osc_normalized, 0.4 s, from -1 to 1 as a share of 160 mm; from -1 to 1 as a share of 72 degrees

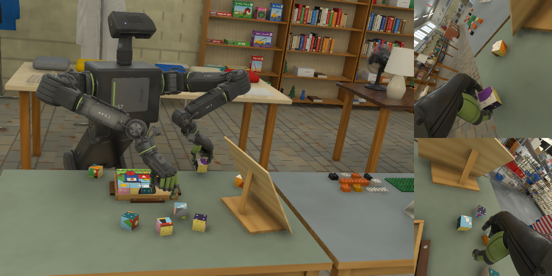R 591 -85 93, 2 -2 -100, 83 56 1, 33, tips 15 14 125, 15 80 125, 7 43 74, -10 40 66, -21 39 59. L 331 228 53, -19 6 -98, -29 -96 0, 23, tips 15 -19 125, 15 -71 125, 6 -44 72, -9 -41 64, -21 -39 57. Base. Camera 1723 -720 742, -78 54 -33, 53 84 11

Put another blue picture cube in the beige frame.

[0.353, -0.132, -0.047, 0.007, 0.003, -0.396, 0.30, 0.000, 0.000, 0.000, 0.000, 0.000, 0.000, 0.000, 0.000, 0.000, 0.000, 0.000, 0.000, 0.000, 0.000, 0.000, 0.161, -0.127, 0.273, -0.062, -0.101, -0.298, 0.83, 0.000, 0.000, 0.000, 0.000, 0.000, 0.000, 0.000, 0.000, 0.000, 0.000, 0.000, 0.000, 0.000, 0.000, 0.000, 0.000, 0.000, 0.000]
